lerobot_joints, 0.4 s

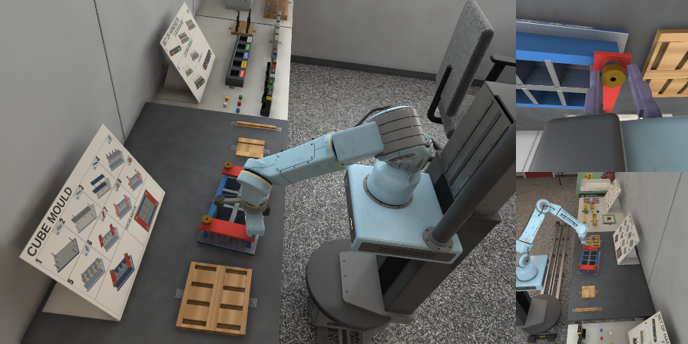R joints -61 48 -47 105 31 57 144, 503 247 95, 0 0 -100, -19 98 0, 30. Torso joints 515. Base. Camera 511 857 928, -1 -70 -71, -99 -8 10
{"j1.pos": -60.7, "j2.pos": 47.6, "j3.pos": -47.0, "j4.pos": 104.7, "j5.pos": 30.6, "j6.pos": 56.8, "j7.pos": 144.5, "grip.pos": 41, "t1.pos": 514.6, "forward.pos": 0.0, "left.pos": 0.0, "turn_left.pos": 0.0}

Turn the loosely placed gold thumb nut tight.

{"j1.pos": -59.8, "j2.pos": 47.3, "j3.pos": -45.7, "j4.pos": 104.4, "j5.pos": 29.8, "j6.pos": 56.0, "j7.pos": 141.1, "grip.pos": 53, "t1.pos": 514.6, "forward.pos": 0.0, "left.pos": 0.0, "turn_left.pos": 0.0}
